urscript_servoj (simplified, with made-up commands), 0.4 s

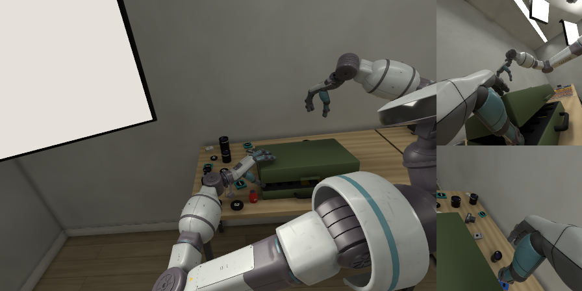R joints 120 41 -67 103 68 -84 41, 798 -99 1088, -1 0 -100, 96 30 -1, 73, tips 22 13 154, 30 105 155, 6 107 155. L joints 43 62 -16 110 153 -48 -74, 616 223 930, 11 -84 -53, -33 47 -82, 111, tips 21 8 153, 30 -123 155, 6 -123 154. Torso joints 347. Base. Camera -223 477 1601, 86 -6 -51, -15 -98 -14
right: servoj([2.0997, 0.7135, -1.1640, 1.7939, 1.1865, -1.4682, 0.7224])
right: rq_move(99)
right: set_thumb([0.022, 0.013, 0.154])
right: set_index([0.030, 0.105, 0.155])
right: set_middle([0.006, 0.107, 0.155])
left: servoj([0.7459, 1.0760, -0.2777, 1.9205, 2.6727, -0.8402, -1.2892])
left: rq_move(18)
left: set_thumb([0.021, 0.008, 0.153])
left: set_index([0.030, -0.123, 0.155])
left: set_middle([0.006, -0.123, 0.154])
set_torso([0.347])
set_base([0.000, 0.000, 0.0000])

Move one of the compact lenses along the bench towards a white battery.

right: servoj([1.9521, 0.6635, -1.1625, 1.6164, 1.1552, -1.2688, 0.4585])
right: rq_move(105)
right: set_thumb([0.022, 0.012, 0.154])
right: set_middle([0.006, 0.104, 0.155])
left: servoj([0.7467, 1.0747, -0.2784, 1.9217, 2.6732, -0.8385, -1.2880])
left: rq_move(50)
left: set_thumb([0.022, 0.004, 0.154])
left: set_index([0.030, -0.123, 0.154])
left: set_middle([0.006, -0.124, 0.154])
